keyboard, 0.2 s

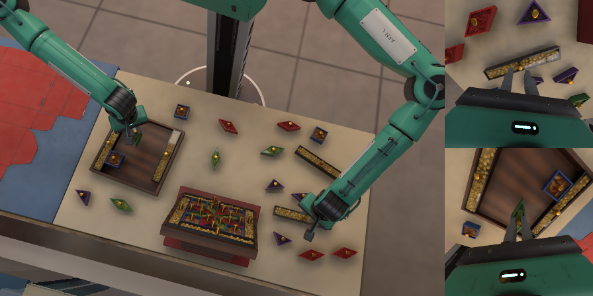R -242 1044 425, 0 100 0, -92 0 -39, 11. L 339 1069 148, 0 100 0, -73 0 69, 24. Base. Camera 1139, 5 94 33, 100 -5 0

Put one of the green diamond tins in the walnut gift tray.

R> x11 L> a2 w1
